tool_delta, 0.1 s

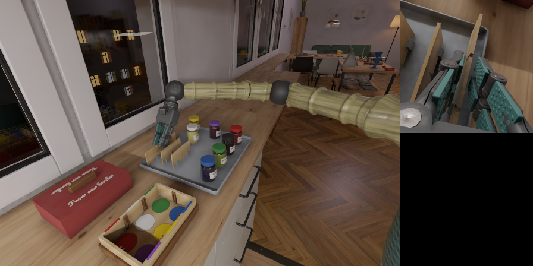R -183 401 696, -29 81 -51, -87 0 50, 17. Base. Camera 1363, -2 46 89, 100 4 0

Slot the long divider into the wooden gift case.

R498500502500500500500 B500500500
